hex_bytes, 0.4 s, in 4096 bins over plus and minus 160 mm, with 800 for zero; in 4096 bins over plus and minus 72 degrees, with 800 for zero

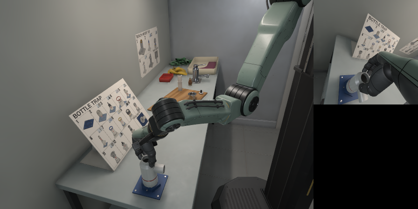R -82 480 503, 0 100 0, -57 0 82, 36, tips 19 28 149, 30 83 150, 8 84 150, -13 52 67. Base. Camera 617, -5 47 88, 100 10 0

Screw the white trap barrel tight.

7FB8067FF7F77F8550A2B8077C880480983A80280082A802800800800800800800
